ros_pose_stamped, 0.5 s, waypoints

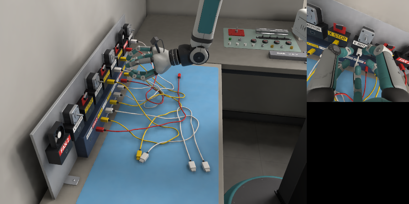R 677 -248 161, 94 -23 -26, -34 -76 -56, 44, tips 0 -30 147, 28 -9 147, 18 24 146, -18 25 147, -29 -9 147. Camera 723 708 688, -10 -80 -59, -99 14 -1
pose: {position: {x: 0.6768, y: -0.2482, z: 0.1607}, orientation: {x: -0.724, y: 0.328, z: -0.596, w: 0.114}}
gripper: {position: 0.0444}
thumb: {thumb_x: 0.0000, thumb_y: -0.0304, thumb_z: 0.1465}
index: {index_x: 0.0284, index_y: -0.0092, index_z: 0.1466}
middle: {middle_x: 0.0175, middle_y: 0.0240, middle_z: 0.1465}
ring: {ring_x: -0.0177, ring_y: 0.0249, ring_z: 0.1470}
little: {little_x: -0.0286, little_y: -0.0088, little_z: 0.1467}

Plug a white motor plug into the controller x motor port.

pose: {position: {x: 0.5873, y: -0.1070, z: 0.1651}, orientation: {x: -0.844, y: 0.117, z: -0.469, w: 0.231}}
gripper: {position: 0.0486}
thumb: {thumb_x: 0.0000, thumb_y: -0.0322, thumb_z: 0.1468}
index: {index_x: 0.0312, index_y: -0.0098, index_z: 0.1469}
middle: {middle_x: 0.0194, middle_y: 0.0260, middle_z: 0.1465}
ring: {ring_x: -0.0189, ring_y: 0.0261, ring_z: 0.1469}
little: {little_x: -0.0309, little_y: -0.0098, little_z: 0.1470}
